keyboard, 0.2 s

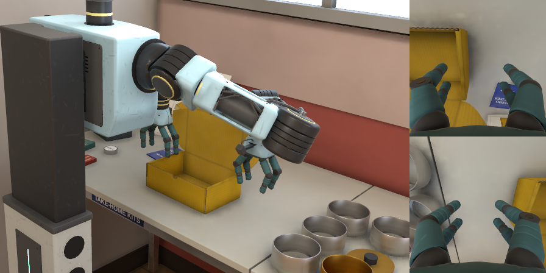R 171 607 1317, 0 100 0, -74 0 67, 58, tips 19 -37 131, 19 37 131, -19 37 131, -19 -37 131. L -112 636 1609, 1 100 -1, -75 1 66, 95, tips 19 52 132, 19 -59 131, -19 -59 131, -19 51 132. Base. Camera 1520, 2 35 94, 100 -6 0

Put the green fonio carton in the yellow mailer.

R> s1 L> a36 r2 w20 q1 z17 thumb 0 3 0 index 0 8 4 middle 0 8 4 ring 0 2 0
